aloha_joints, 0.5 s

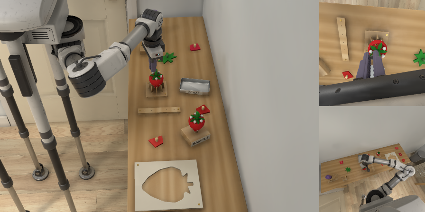R joints 73 109 -73 135 -64 88 44, 552 3 144, -1 1 -100, -36 93 1, 8. Torso joints 607. Base. Camera 603 -1155 1133, -2 69 -72, 100 2 -1
[1.271, 1.907, -1.270, 2.358, -1.116, 1.530, 0.766, 0.07, 0.607, 0.000, 0.000, 0.000]

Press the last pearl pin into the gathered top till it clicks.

[1.250, 1.897, -1.320, 2.411, -1.158, 1.482, 0.821, 0.00, 0.607, 0.000, 0.000, 0.000]
